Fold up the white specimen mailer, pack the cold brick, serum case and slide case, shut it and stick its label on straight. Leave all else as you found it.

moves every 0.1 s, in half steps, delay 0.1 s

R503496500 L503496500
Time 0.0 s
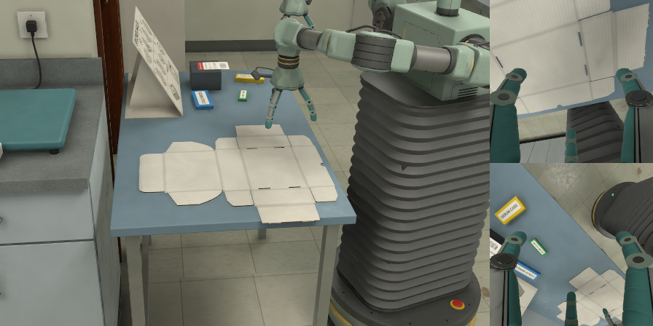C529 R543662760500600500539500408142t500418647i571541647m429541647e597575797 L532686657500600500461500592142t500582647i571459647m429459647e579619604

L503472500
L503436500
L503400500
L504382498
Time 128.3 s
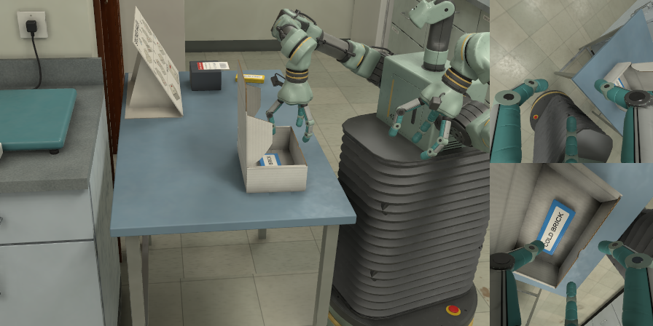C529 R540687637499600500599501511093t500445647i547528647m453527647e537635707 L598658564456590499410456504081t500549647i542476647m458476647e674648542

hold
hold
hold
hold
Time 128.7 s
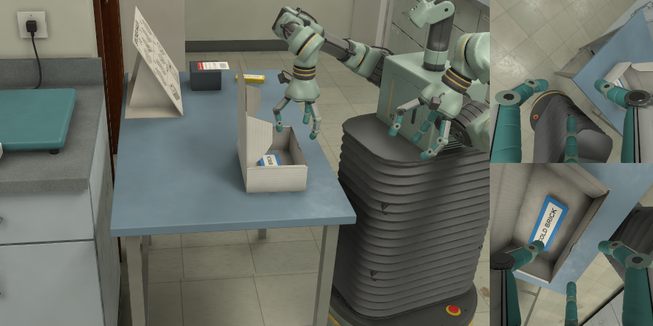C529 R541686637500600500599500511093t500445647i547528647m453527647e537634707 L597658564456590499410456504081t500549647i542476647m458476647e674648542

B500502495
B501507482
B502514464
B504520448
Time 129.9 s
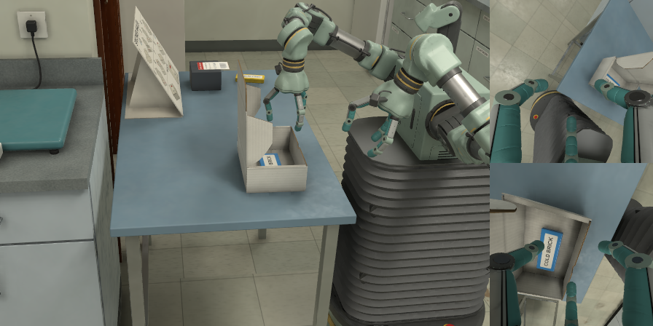C529 R535686651500600500599500486093t500445647i547528647m453527647e549634720 L571658566457590510414456526081t500549647i542476647m458476647e639648526

hold
R534468508500488500500t500502500i498498500m502499500
R563438526500476500500t500503500i497497500m504498500
R577422557500462500500t500507500i491494500m510494500
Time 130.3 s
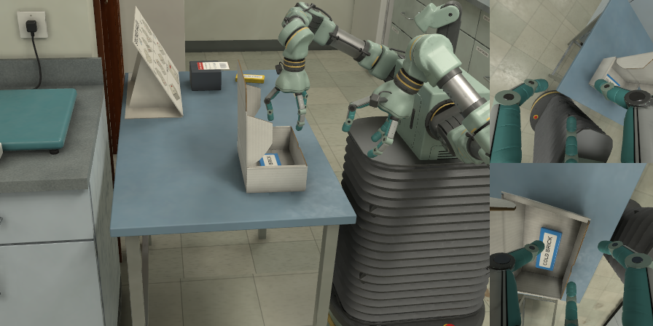C529 R538683652500600500600500491089t500447647i545526647m455526647e550632721 L571658566457590510414456526081t500549647i542476647m458476647e640648526

R567434587500456500500t500502500i497498500m503498500
R532466613500456500500i502501500m498501500
R499494628500458500500t500498500
R476516636501460498500i503502500
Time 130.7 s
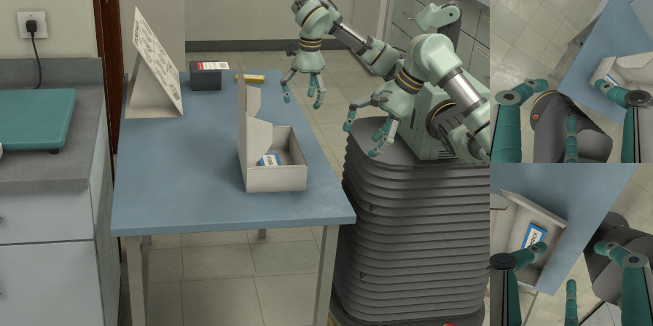C529 R546675667499600500599501515085t500449647i544525647m457525647e554627737 L572658566457590510414456526081t500549647i542476647m458476647e640648526

R469524638501462498500
R466526638501462498500
R466526638500462500500 L503496502
R466526638500462500500
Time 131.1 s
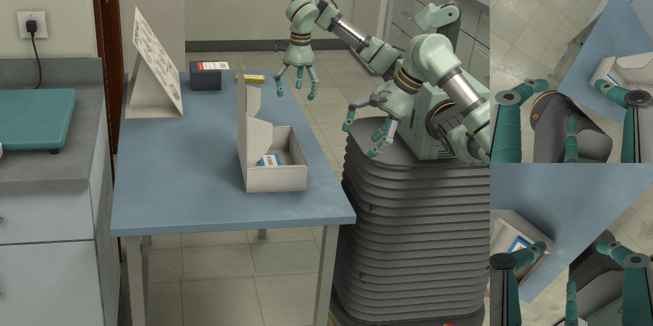C529 R541679690500600500593500536087t500449647i545526647m456526647e559631757 L571658566457590510414456526081t500549647i542476647m458476647e640648526

R466528638500464500500
R465528637500464500500
R465528637502464501500
R465526637502462501500
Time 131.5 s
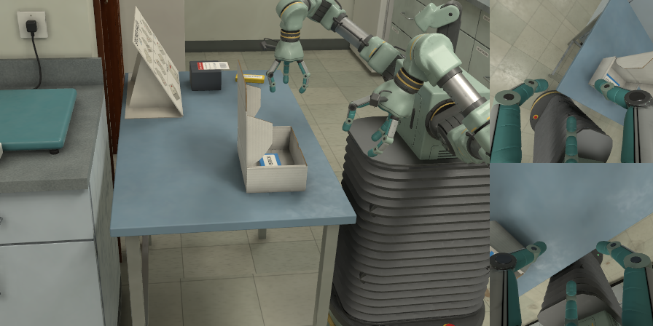C529 R536684709500600499585500552087t500449647i545526647m456526647e564635770 L571658566457590510414456526081t500549647i542476647m458476647e640648526

R465526637502462501500
R464526639500462500500
R464526639500462500500
R466528638502462501500
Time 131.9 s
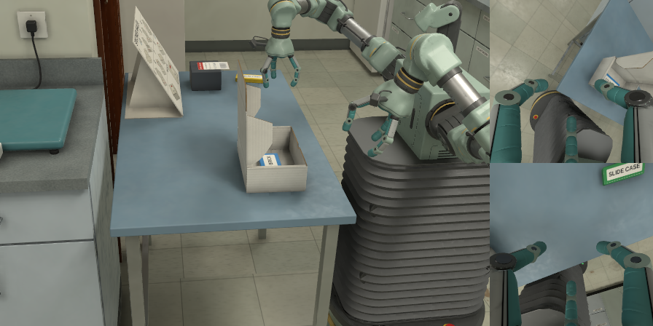C529 R529689734500600499571500571087t500449647i545526647m456526647e576642786 L571658566457590510414456526081t500549647i542476647m458476647e640648526

R465526637502462501500
R465528637502464501500
R465526637502464501500
R466526636502462501500
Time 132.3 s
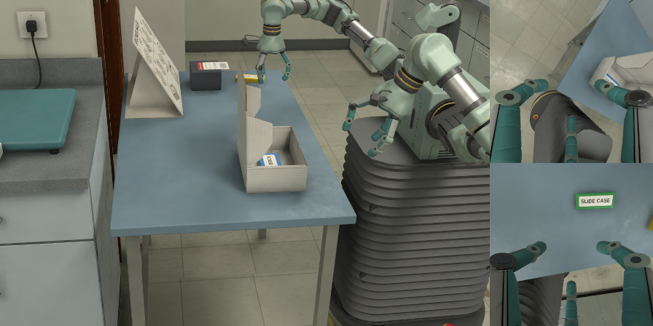C529 R523694757500600499555501584087t500449647i545526647m456526647e583647793 L571658566457590510414456526081t500549647i542476647m458476647e640648526

R466526636502462501500
R466526636502462501500
R465526637502462501500
R465526637502462501500
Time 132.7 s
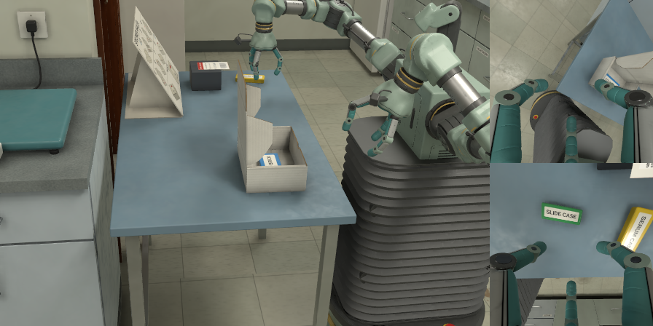C529 R518698779500600499536501593087t500449647i545526647m456526647e585650796 L571658567457590510414456526081t500549647i542476647m458476647e640648526

R465526637502462501500
R465526637502462501500
R468526630503464500500e456518476
R477518591502474501500
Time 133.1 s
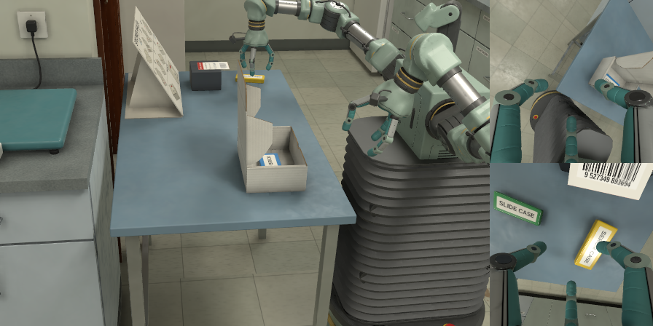C529 R513702799500600499518501598087t500449647i545526647m456526647e583651795 L571658567457590510414456526081t500549647i542476647m458476647e640648526

R489508550
hold
hold
hold
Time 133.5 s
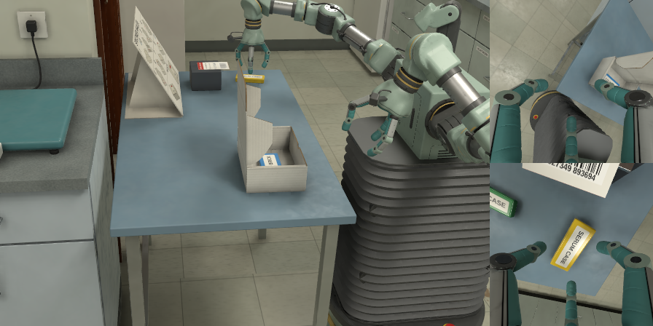C529 R511704808500600499509501600087t500449647i545526647m456526647e579653793 L571658567457590510414456526081t500549647i542476647m458476647e640648526

hold
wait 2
R502498497
hold
hold
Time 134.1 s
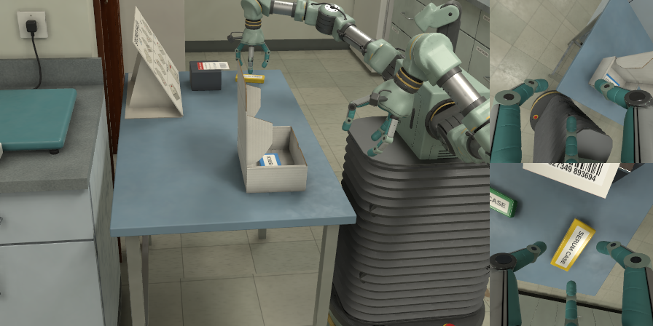C529 R510705808500600500509500600087t500449647i545526647m456526647e579653793 L571658567457590510414456526081t500549647i542476647m458476647e640648526

hold
R499518504t500504500i497498500m503498500
R495540509i495497500m505497500
R495552509t500503500i497499500m503499500
R497548508t500504500i495497500m505497500
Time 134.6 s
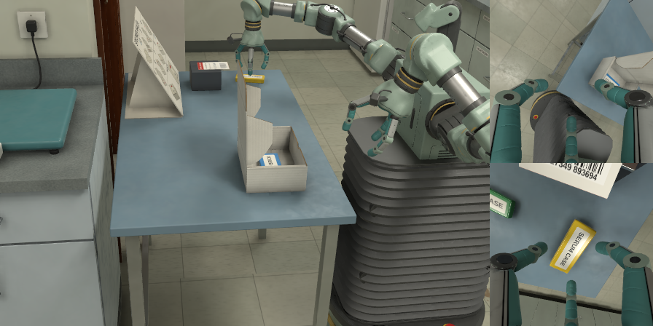C529 R510708809500600500509500600080t500452647i542524647m459524647e578656793 L571658567457590510414456526081t500549647i542476647m458476647e640648526

R500538503t500501500i500500499m499500500
R503526500i501500500m499500500
R503516500t500499500i502501500
Rt500499500
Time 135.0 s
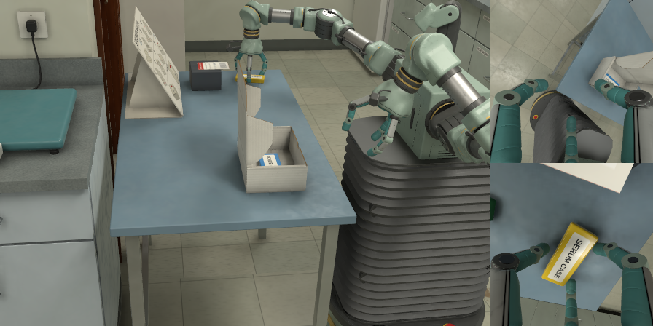C529 R510715809500600500509500600078t500453647i541523647m459523647e579659794 L571658567457590510414456526081t500549647i542476647m458476647e640648526

hold
hold
hold
Rt500505500i496498500m504498500
hold
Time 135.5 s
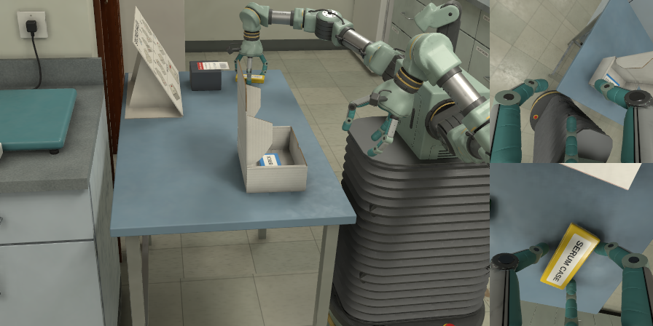C529 R509716809500600500509500600079t500453647i541524647m459523647e579659794 L571658567457590510414456526081t500549647i542476647m458476647e640648526

Rt500505500i496498500m504498500
Rt500505500i496497500m504497500
Rt500505500i496497500m504497500
Rt500505500i496497500m504497500
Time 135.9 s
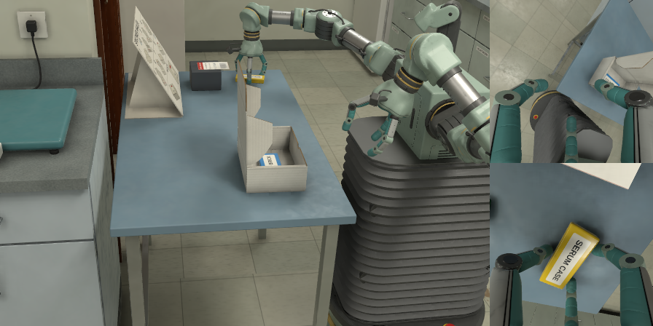C529 R510716809500600500509500600065t500460647i536520647m464520647e579659794 L571658567457590510414456526081t500549647i542476647m458476647e640648526

Rt500502500i495498500m505498500
Rt500499500i500500499m505498500
Ri501500500m505497500
Rt500505499i496497499m503497499
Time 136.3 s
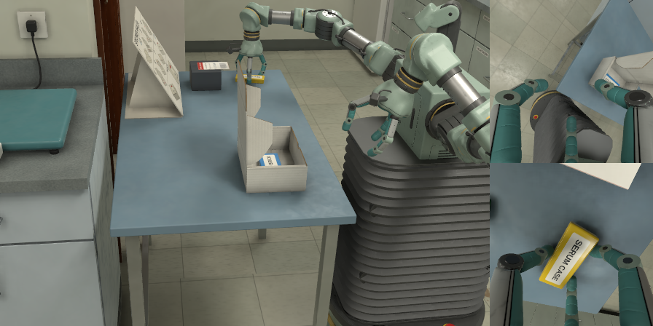C529 R510716809500600500509500600062t500460647i534520646m469519647e579659794 L571658567457590510414456526081t500549647i542476647m458476647e640648526

Rt500512497i488493497m508494497
Rt500516496i483490495m513491495
Rt500516496i486490496m513490495
Rt500518495i492489497m509489496
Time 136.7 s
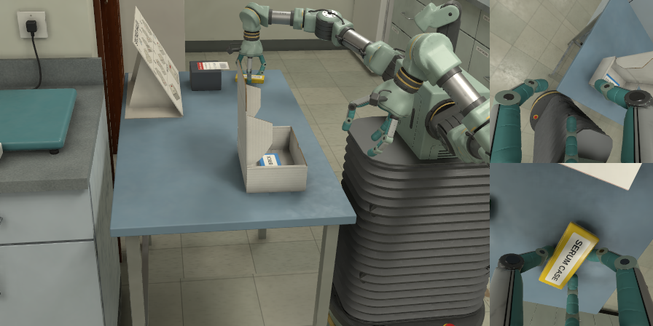C529 R509716809500600500509500600050t500462646i524518645m475518645e579659794 L571658567457590510414456526081t500549647i542476647m458476647e640648526

Rt500516496i498489498m504489498
Ri500489498m501488498
Ri500488498m501487498
hold
R502490497i501488498m500488498
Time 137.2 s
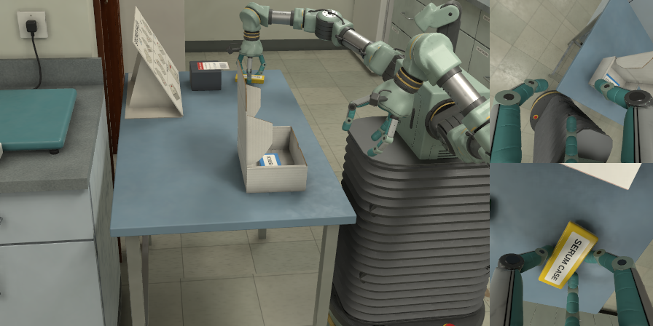C529 R509716809500600500509500600046t500461647i522516644m478516644e579659794 L571658567457590510414456526081t500549647i542476647m458476647e640648526

R504456488500502500500
R507418475500504500500i502488498m499488498
R514410440502512501500
R521426405500522500500t500518495i503488499m498488499
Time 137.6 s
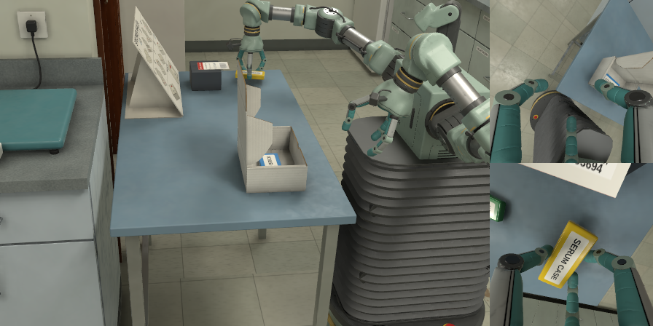C529 R510707806500600500512500599047t500460647i522515644m478516644e580654794 L571658567457590510414456526081t500549647i542476647m458476647e640648526

R527454377501528498500
R528470365501532498500
R529478361500532500500
R529482361500532500500
